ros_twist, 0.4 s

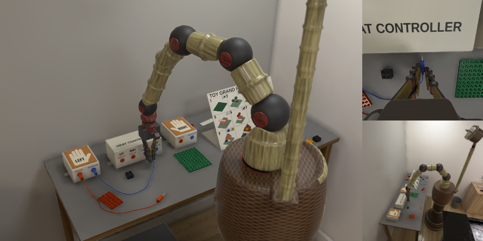R 536 -327 54, 0 0 -100, -76 -65 0, 12. Base. Camera 137 1182 1207, 14 -84 -52, -99 -16 0

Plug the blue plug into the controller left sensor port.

twist: {linear: {x: 0.020, y: -0.023, z: 0.004}, angular: {x: 0.00, y: 0.00, z: -0.02}}
gripper: {position: 0.000}
cmd_vel: {linear: {x: 0.000, y: 0.000}, angular: {z: 0.000}}
